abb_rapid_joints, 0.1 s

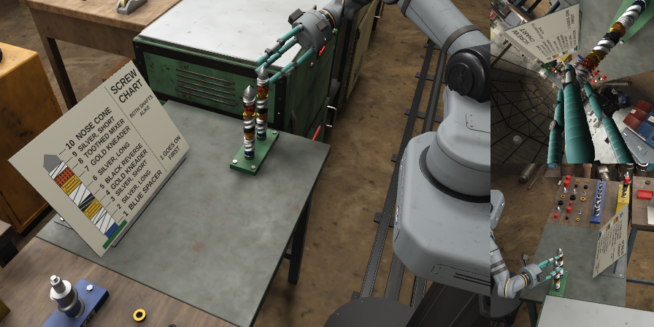R joints 92 -41 69 64 32 105 -77, 517 -304 254, 55 76 -35, -22 -28 -94, 52. Torso joints 821. Base. Camera 265 612 841, 23 -67 -70, -95 -32 -1
MoveAbsJ [91.8,-40.7,68.8,63.6,31.8,104.9,-76.5], vmax, fine, tool0;
g_MoveTo 51.6;
Set_torso [820.6];
Set_base [0.0,0.0,0.0];

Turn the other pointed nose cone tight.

MoveAbsJ [91.4,-42.8,61.6,67.5,29.3,96.3,-67.8], vmax, fine, tool0;
